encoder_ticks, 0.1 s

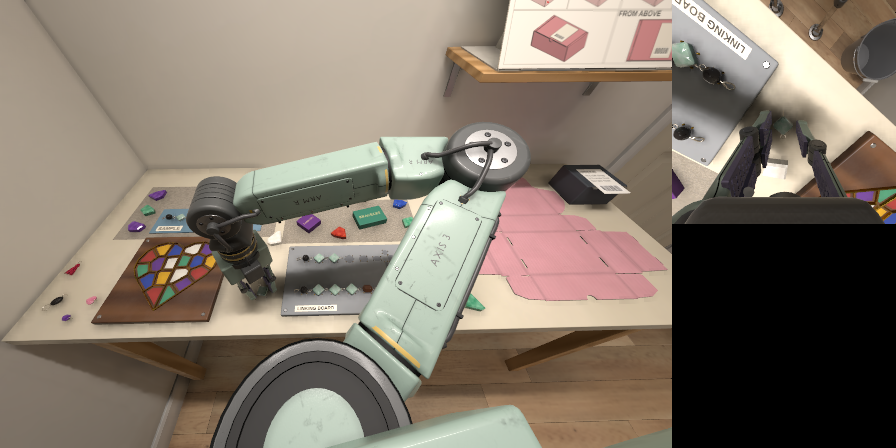R joints 53 108 -81 142 -72 81 61, 501 104 807, 0 0 -100, -46 89 0, 31. Torso joints 562. Base. Head -11 49. Camera 233 -15 1289, 65 -13 -75, -20 -98 0
2655,3280,1122,3660,1232,2968,2741,31,562,0,0,2048,1919,2600

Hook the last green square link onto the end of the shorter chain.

2653,3278,1112,3662,1222,2963,2744,31,562,0,0,2048,1920,2600
